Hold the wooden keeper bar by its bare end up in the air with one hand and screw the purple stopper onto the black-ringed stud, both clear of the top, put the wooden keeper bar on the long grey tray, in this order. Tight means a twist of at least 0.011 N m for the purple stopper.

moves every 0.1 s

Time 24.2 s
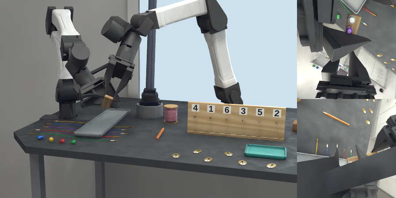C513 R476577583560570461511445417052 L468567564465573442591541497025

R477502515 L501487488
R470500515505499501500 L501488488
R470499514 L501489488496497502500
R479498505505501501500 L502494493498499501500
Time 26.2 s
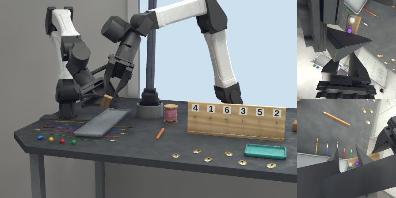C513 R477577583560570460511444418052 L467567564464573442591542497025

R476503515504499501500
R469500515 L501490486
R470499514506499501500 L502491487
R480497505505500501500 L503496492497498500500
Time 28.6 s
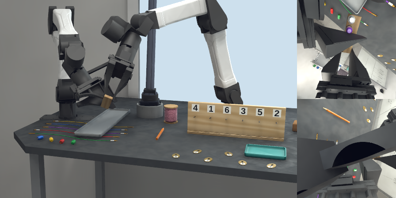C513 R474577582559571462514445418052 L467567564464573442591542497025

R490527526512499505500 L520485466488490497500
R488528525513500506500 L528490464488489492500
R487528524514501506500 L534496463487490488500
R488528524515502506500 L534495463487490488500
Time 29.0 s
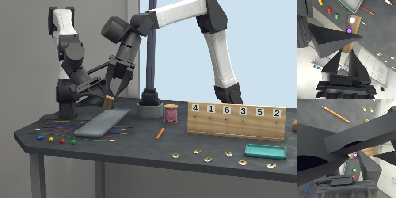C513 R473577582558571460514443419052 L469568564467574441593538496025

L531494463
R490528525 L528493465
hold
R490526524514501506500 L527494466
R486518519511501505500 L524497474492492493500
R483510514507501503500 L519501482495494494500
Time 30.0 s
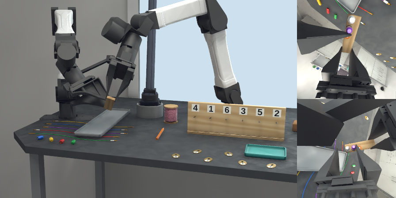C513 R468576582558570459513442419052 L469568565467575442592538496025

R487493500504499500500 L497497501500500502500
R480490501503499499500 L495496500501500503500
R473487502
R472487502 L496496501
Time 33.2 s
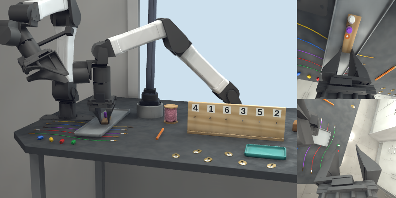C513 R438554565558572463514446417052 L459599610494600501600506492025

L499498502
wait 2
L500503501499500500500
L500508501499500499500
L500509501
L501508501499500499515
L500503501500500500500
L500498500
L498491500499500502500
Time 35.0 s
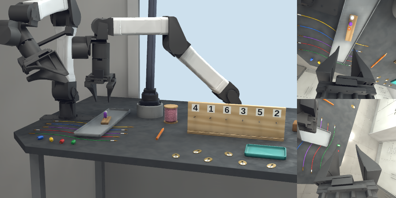C513 R438554565558572463514446417052 L459580609492600500599508492040

hold
hold
hold
hold
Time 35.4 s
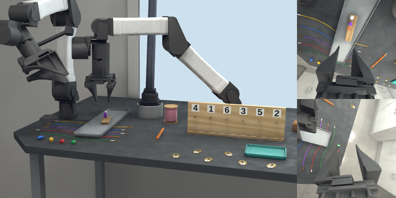C513 R438554565558572463514446417052 L459580609492600500599508492040

hold
hold
hold
hold
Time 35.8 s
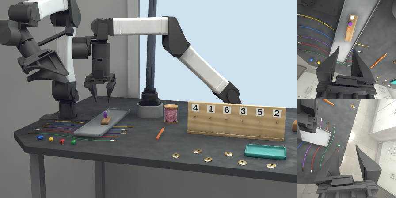C513 R438554565558572463514446417052 L459580609492600500599508492040

done
